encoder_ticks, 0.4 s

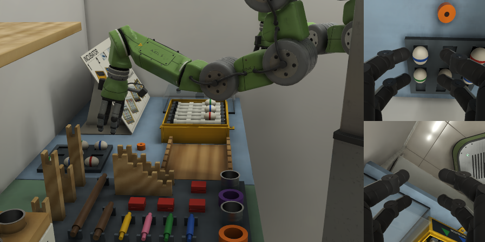R joints 20 -25 94 45 117 152 -69, 450 -332 988, 0 0 -100, -97 24 0, 34, tips 18 -25 147, 18 25 147, -18 25 147, -18 -25 146. L joints 16 -17 74 52 35 -120 -24, 521 352 930, 18 16 -97, -68 73 -1, 35, tips 19 25 147, 18 -25 147, -18 -25 146, -18 25 147. Torso joints 741. Base. Camera -457 1001 1363, 67 -65 -34, -70 -71 -2
2274,1764,3116,2564,3376,3773,1259,34,18,-25,147,18,25,147,-18,25,147,-18,-25,146,2233,1853,2894,2644,2446,685,1776,35,19,25,147,18,-25,147,-18,-25,146,-18,25,147,741,0,0,2048

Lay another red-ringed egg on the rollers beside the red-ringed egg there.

2274,1763,3117,2563,3375,3773,1259,34,18,-25,147,18,25,147,-18,25,146,-18,-25,146,2337,2087,2742,2502,2422,770,1638,35,19,25,147,18,-25,147,-18,-25,146,-18,25,146,741,0,0,2048
